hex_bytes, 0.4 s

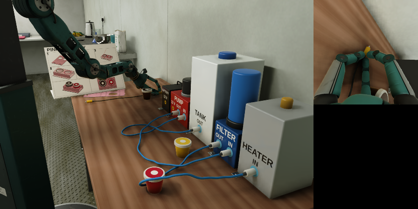R 2 433 1397, 82 57 1, 29 -41 -86, 8, tips 0 -12 152, 11 6 152, -11 6 152. Base. Camera 450, 0 35 94, 100 0 0

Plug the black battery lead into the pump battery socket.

800800800800800800FDD8008048017E97FB7F98148017FA800800800
